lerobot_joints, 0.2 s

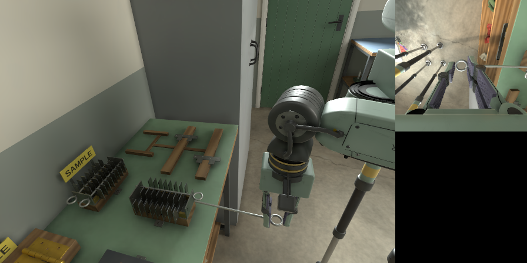R joints -120 107 68 132 63 94 -104, 439 239 950, 0 0 -100, 100 -4 0, 26. Torso joints 618. Base. Camera 490 549 1356, 28 -80 -54, -96 -28 -9
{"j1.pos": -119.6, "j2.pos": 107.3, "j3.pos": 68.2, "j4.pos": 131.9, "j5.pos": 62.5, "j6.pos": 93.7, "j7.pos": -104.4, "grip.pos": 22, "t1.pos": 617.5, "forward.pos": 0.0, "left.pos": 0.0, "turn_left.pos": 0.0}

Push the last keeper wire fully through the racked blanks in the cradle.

{"j1.pos": -119.5, "j2.pos": 105.7, "j3.pos": 70.4, "j4.pos": 133.5, "j5.pos": 65.1, "j6.pos": 92.7, "j7.pos": -107.7, "grip.pos": 11, "t1.pos": 618.2, "forward.pos": 0.3, "left.pos": 0.0, "turn_left.pos": 0.0}
